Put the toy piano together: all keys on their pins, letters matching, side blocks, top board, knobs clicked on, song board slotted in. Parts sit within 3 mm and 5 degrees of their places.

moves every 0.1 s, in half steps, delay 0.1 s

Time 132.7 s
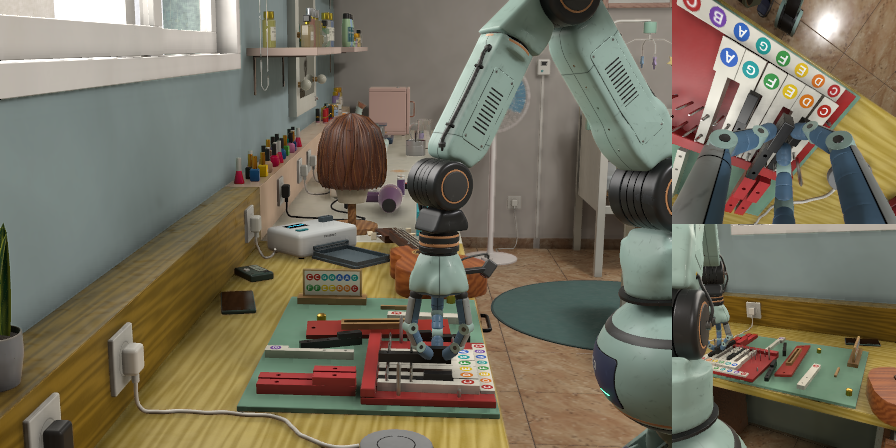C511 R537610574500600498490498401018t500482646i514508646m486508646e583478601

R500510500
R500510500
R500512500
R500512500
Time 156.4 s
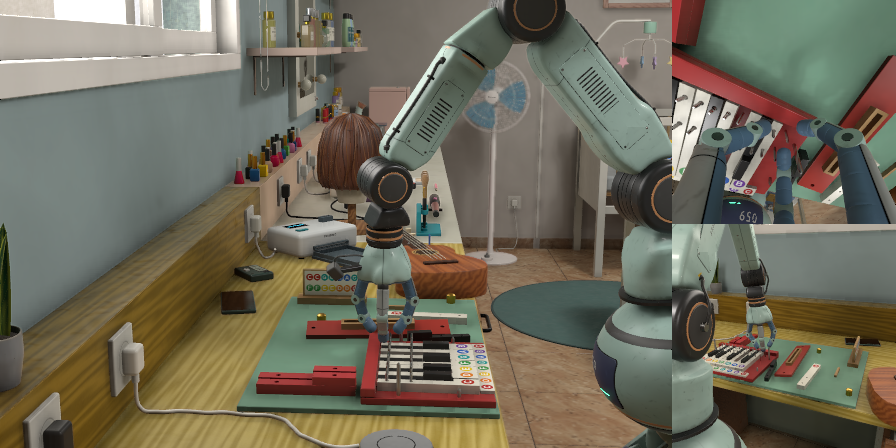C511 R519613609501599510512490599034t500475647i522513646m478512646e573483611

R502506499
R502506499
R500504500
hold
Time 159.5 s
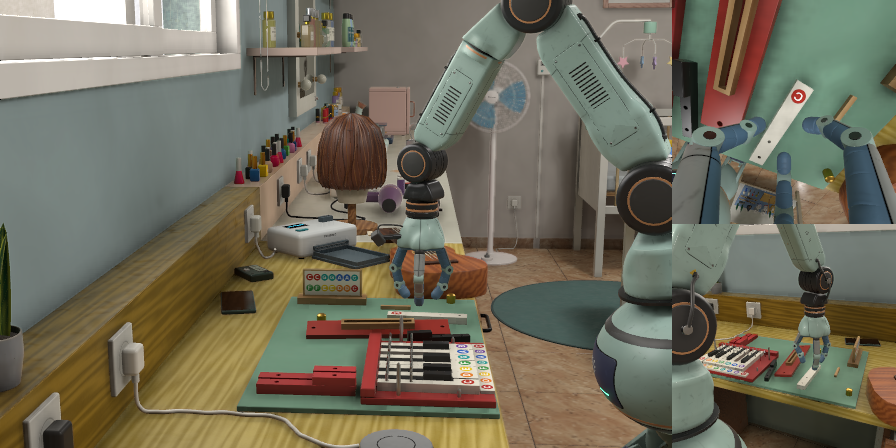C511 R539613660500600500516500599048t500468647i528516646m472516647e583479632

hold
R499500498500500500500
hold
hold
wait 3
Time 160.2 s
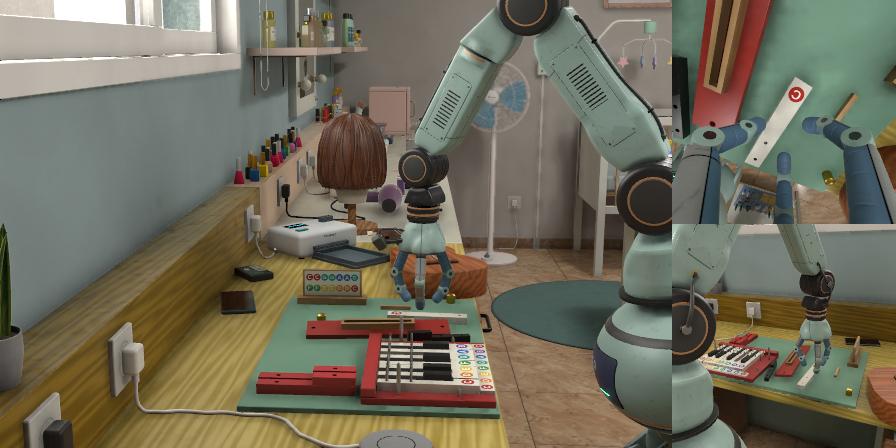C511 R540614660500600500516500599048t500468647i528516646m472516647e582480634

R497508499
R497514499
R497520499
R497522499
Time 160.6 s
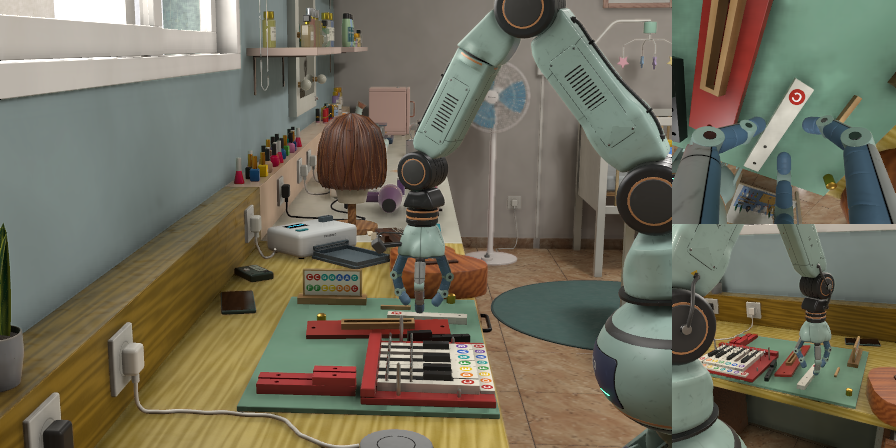C511 R539616660500600500516500599048t500468647i528516646m472516647e581481634

R499522498
R500518500
R500512500
R500508500
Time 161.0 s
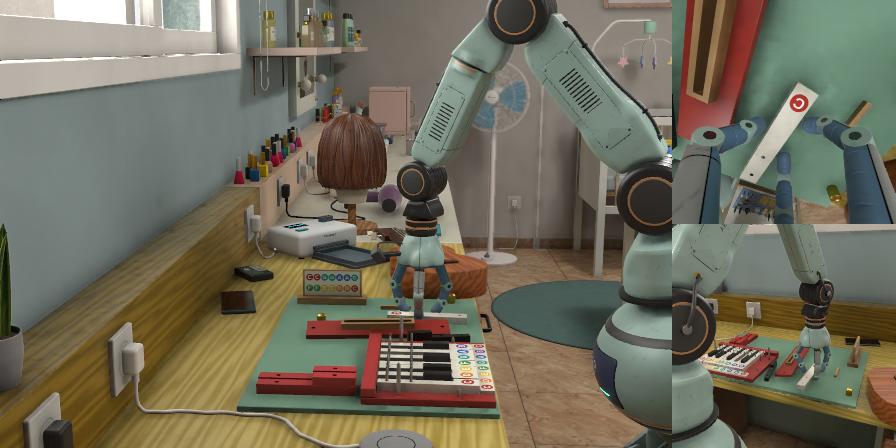C511 R539621660500600500516500599048t500468647i528516646m472516647e578483635

hold
hold
hold
Rt500508500i494496500m506496500
hold
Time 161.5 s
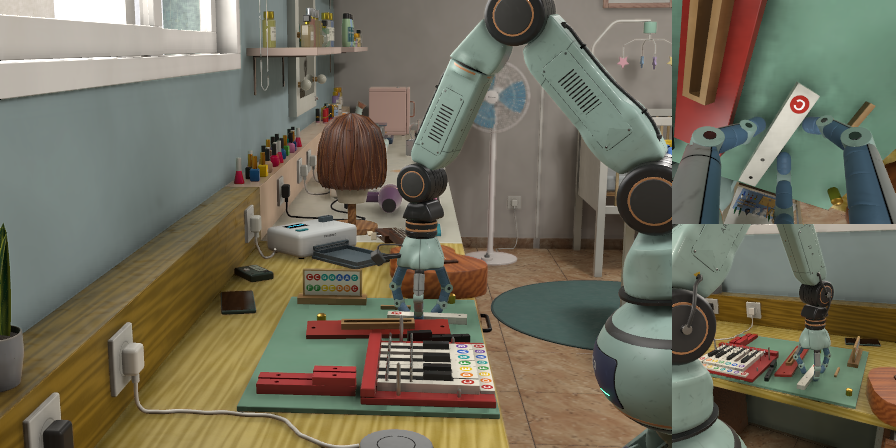C511 R539621660500600500516500599048t500468647i527516646m473516647e577484636

hold
Rt500502500
Rt500502500i497498500m503499500
Rt500503499i496497500m504498500
Rt500504498i495496499m505497499
Rt500505498
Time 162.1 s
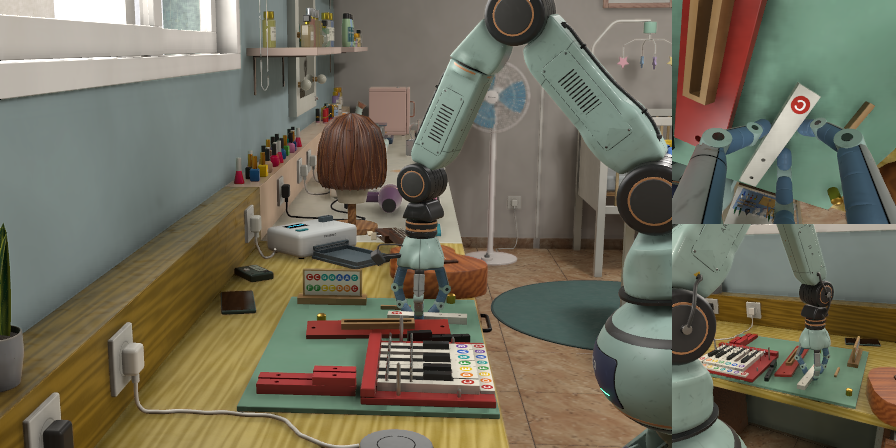C511 R539621660500600500516500599034t500474647i521513647m479513647e577484636

Rt500506498i497496498m502497498
Ri499497498m500497498
hold
hold
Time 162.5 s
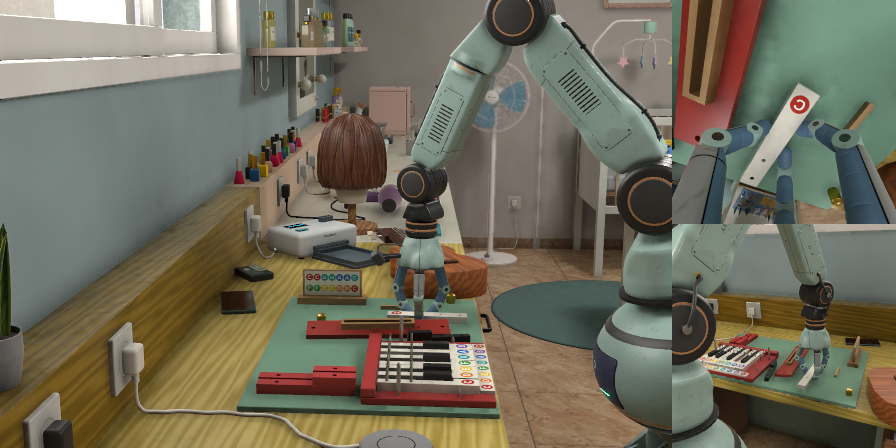C511 R539621660500600500516500599032t500475647i520512646m480512646e577484636

R501482497500494500500
R500460491500484500500
R501432477500462500500
R500414466500442500500
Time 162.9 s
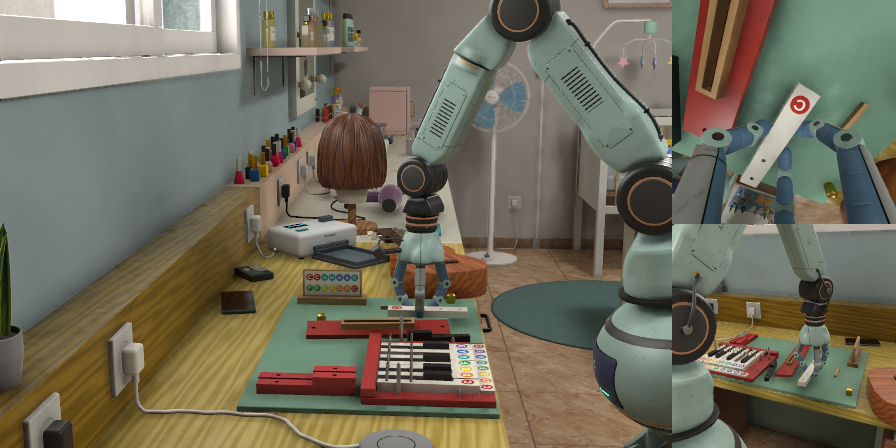C511 R539617659500600500510500600032t500475647i520512646m480513646e580481634

R499428460502428499500
R500456457501422497500
R499482455499422498500
R500496457499422498500
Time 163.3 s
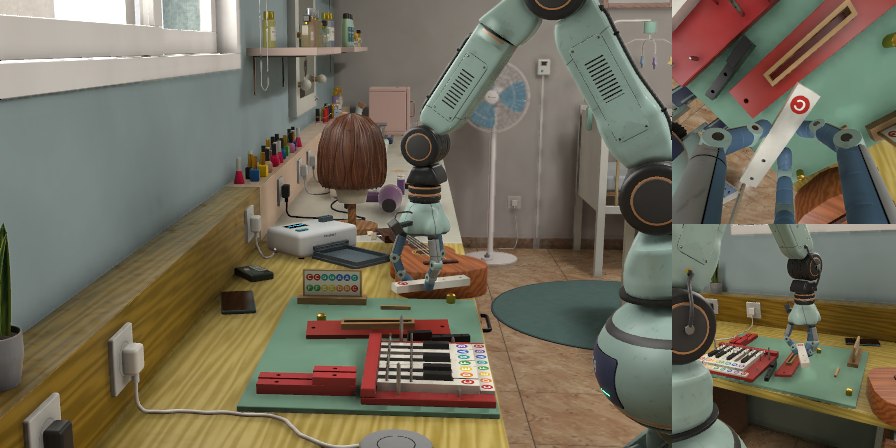C511 R539602651500600501460499592032t500475647i520512646m480513646e590473626

R500500457499422498500
R499500455499422498500
R500500457500424500500
R500500457500422500500
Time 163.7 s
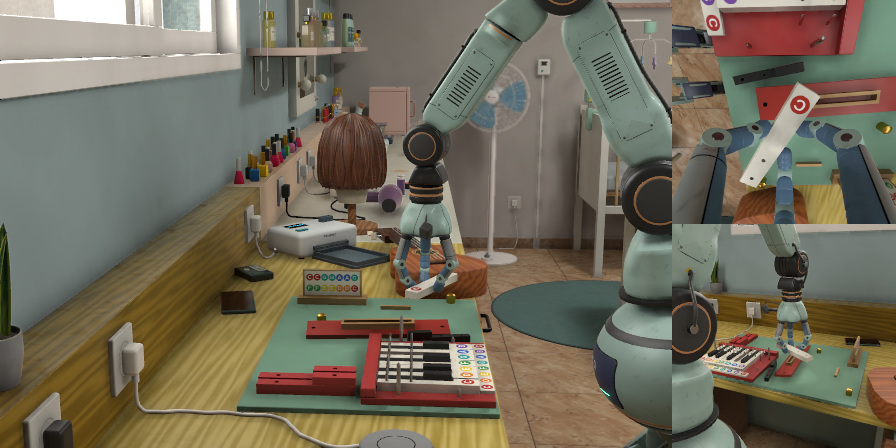C511 R539602641501600501415500553032t500475647i520512646m480513646e592472623

R500500457500422500500
R499500455497422499500
R500500457497422499500
R500500457499422498500
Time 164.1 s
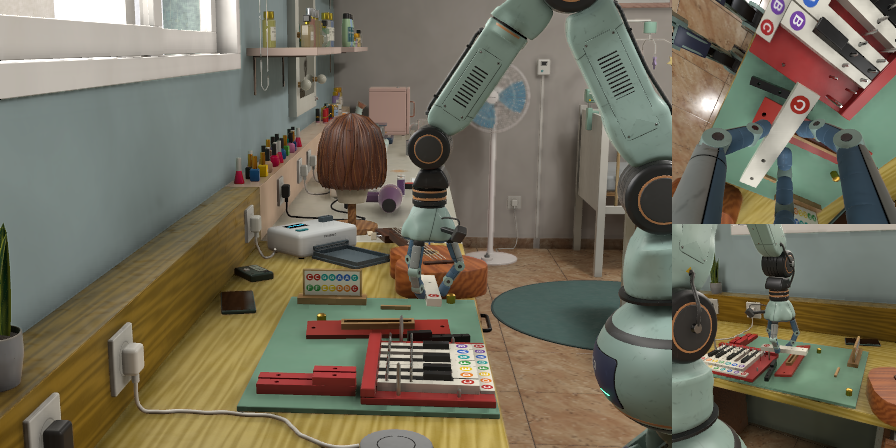C511 R540602631500600501400500497032t500475647i520512646m480513646e593471620

R500500457500422500500
R499500455500420500500
R499500455500420500500
R500500457499422498500
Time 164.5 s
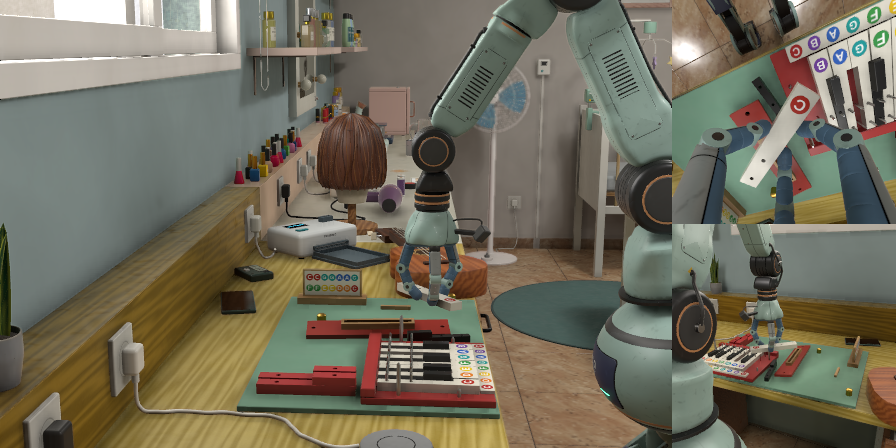C511 R540602622501600501419501441032t500475647i520512646m480513646e594471617

R502500456497422499500
R500502457498424501500
R499512464500436500500
R501524472499450498500
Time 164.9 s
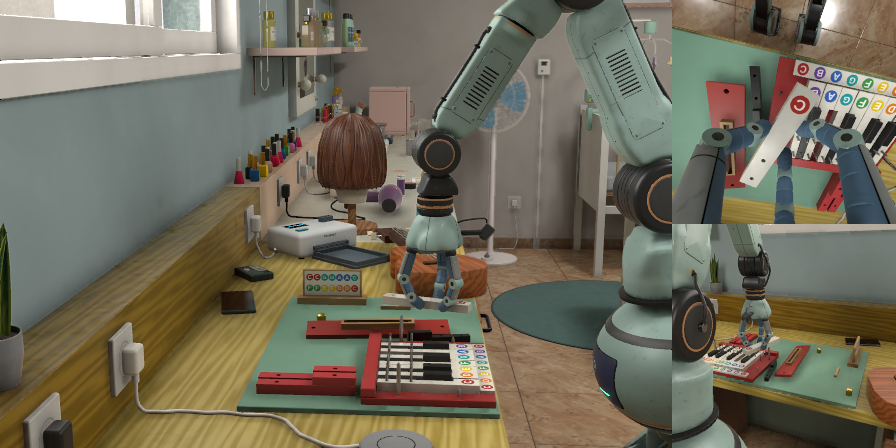C511 R540602612500600500466500406032t500475647i520512646m480513646e594471615

R501530484500470500500
R499528494
R500518500
hold
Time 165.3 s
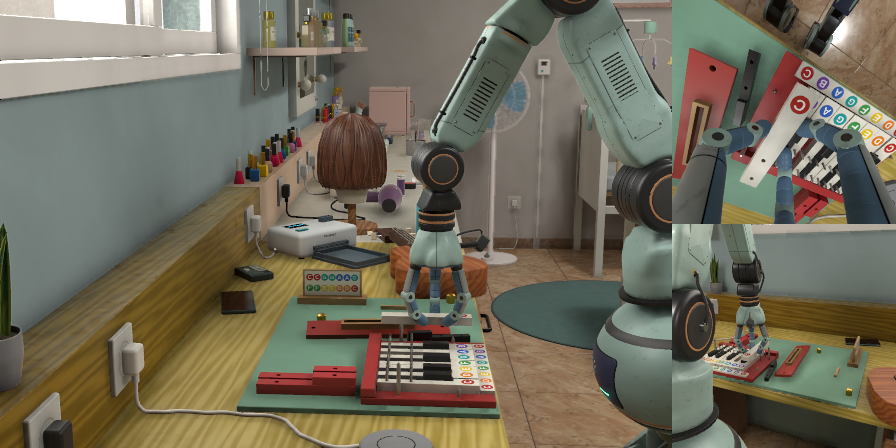C511 R540608608501600501490501400032t500475647i520512646m480513646e589473614

hold
hold
R500500500
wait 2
R502506499501500497500
R502512499503500496500
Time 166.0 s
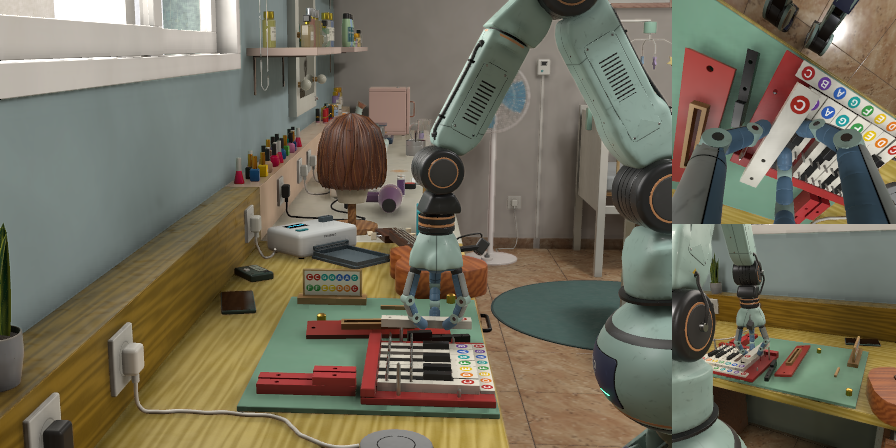C511 R540609608501600501490501401032t500475647i520512646m480513646e588474614

R502514499504500498500
R500510500502500499500
R500508500
R500508500
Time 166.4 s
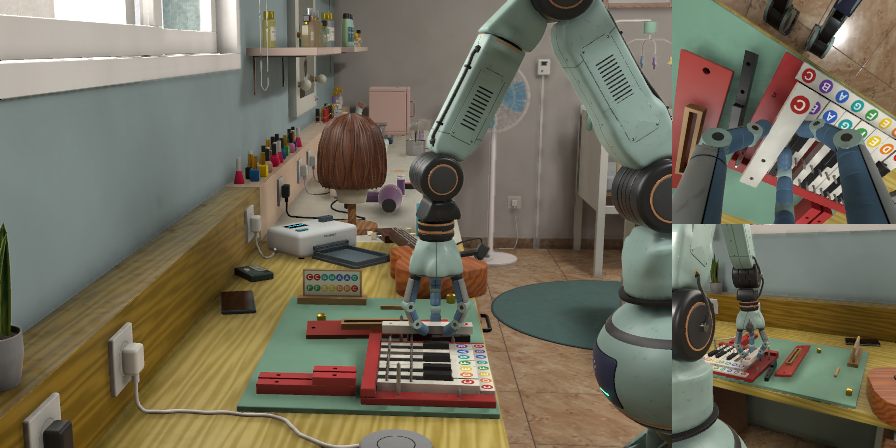C511 R540611608502600502490503401032t500475647i520512646m480513646e585475613

R500508500
R500508500500498500500
R501510502
R501512502500498500500
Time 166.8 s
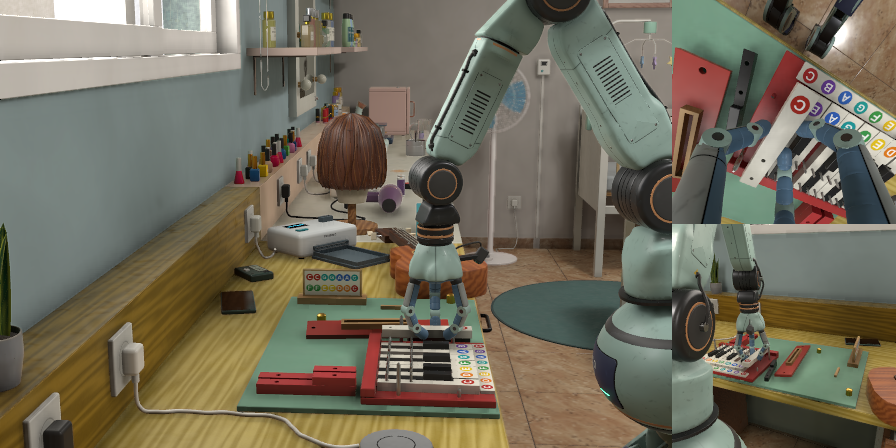C511 R540613608503600502490503401032t500475647i520512646m480512646e584476613

hold
R500502500
hold
hold
Rt500501500i501500500m499500500
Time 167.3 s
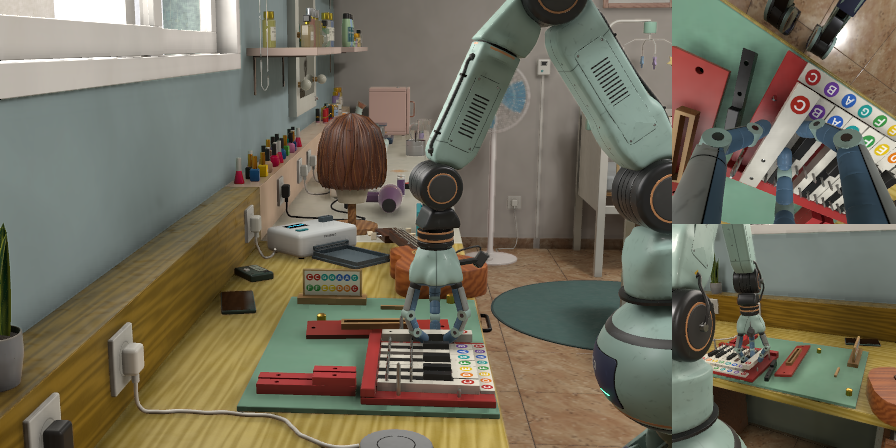C511 R540615609503600502491503400032t500475647i520512646m480512646e583477613

Rt500501500i499500500m501500500
Rt500498500i502501500m498501500
Rt500496500i504502500m496502500
Rt500496500i505502500m495502500
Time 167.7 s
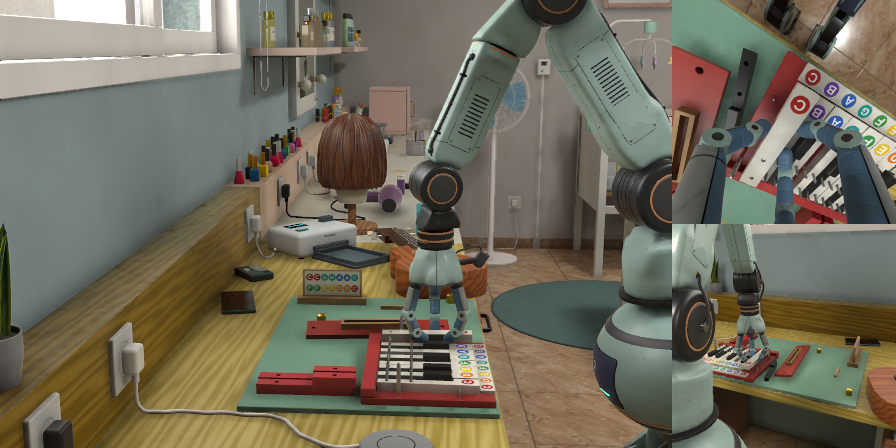C511 R540615609503600502491503400034t500474647i520513646m480513646e583477613

hold
Ri503501500
Rm498500501
hold
hold
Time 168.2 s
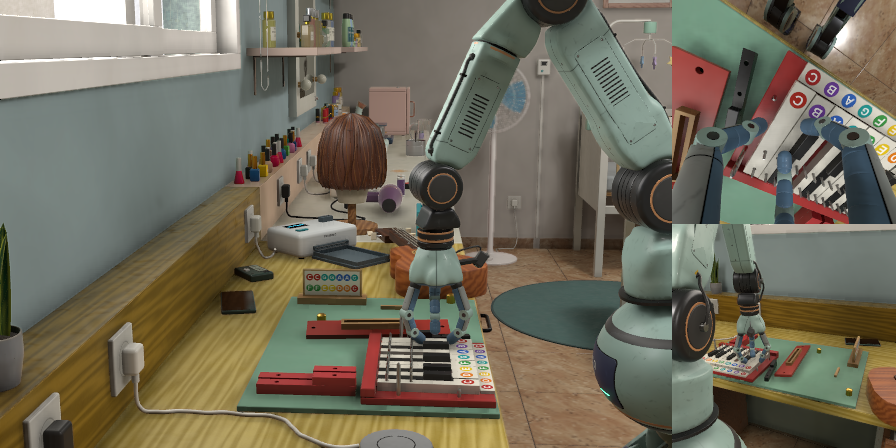C511 R540614609502600502491503400044t500470647i526515646m474515646e583477613

R500482500500504500500t500506499i497498500m504497500
R499464503500514500500i497498501
R499446507501534502500t500506500m505497500
R498442513501554502500t500503500i496498500m504498500
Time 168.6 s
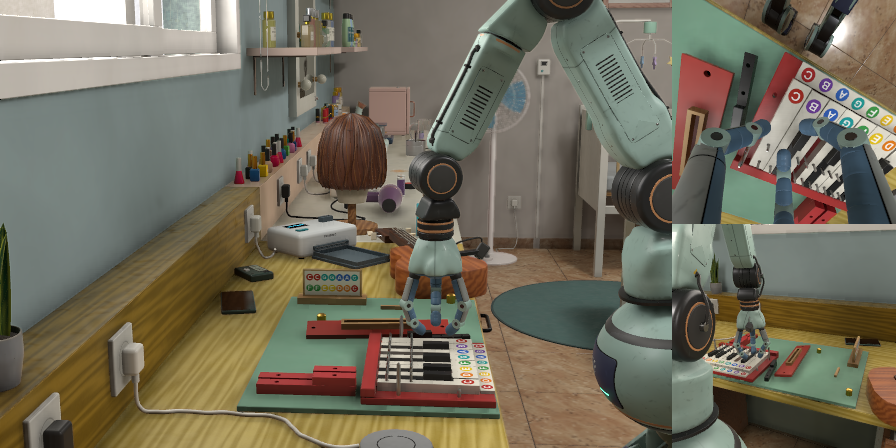C511 R540609609502600502483503402037t500475646i524514647m477513647e586475613

R497462515501568502500i496497499m504498499
R495486516501576502500t500509497i488492495m512493495
R494498514501578502500t500503499i497498499m503498499
R495500516501578502500t500498500i501501501m497502501
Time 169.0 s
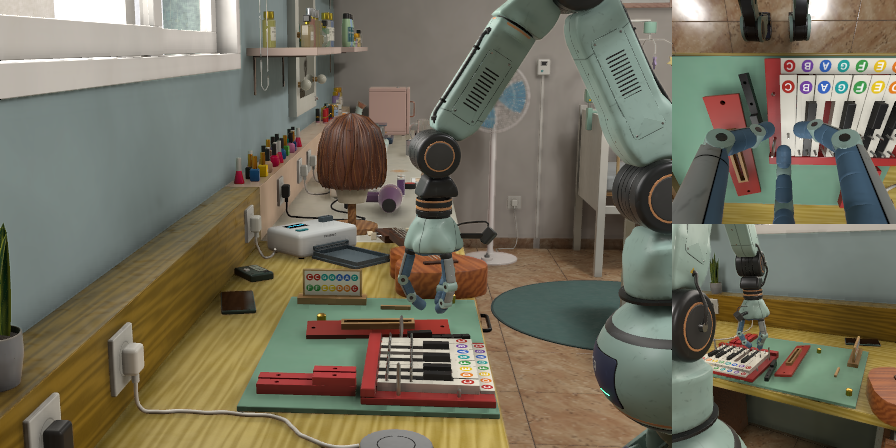C511 R539602612502600502436503424020t500481645i516509644m485508644e593471615

R495502516501576502500t500495502
R495502516499578503500
R497500515499576503500m499501501
R497498515500576500500
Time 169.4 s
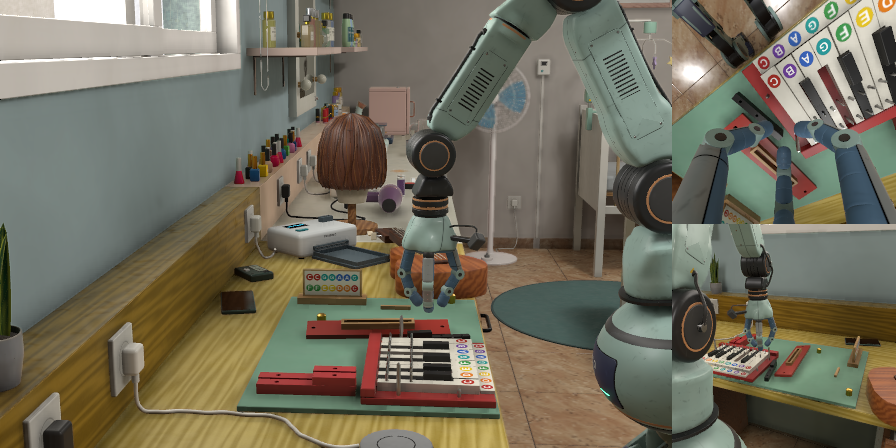C511 R538602616501600501404502472029t500477647i519511646m480511646e592472616

R495500516500576500500
R495502516501578502500
R497500515501578502500
R497498515499578503500
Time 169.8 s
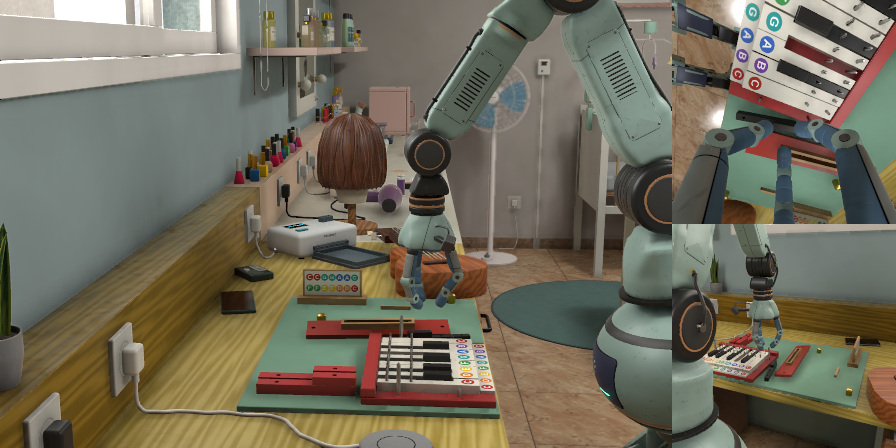C511 R537602619501600501405501530029t500477647i519511646m480512647e591472617

R495500516499578503500
R495500516500576500500
R495500516500576500500
R495506516500576500500
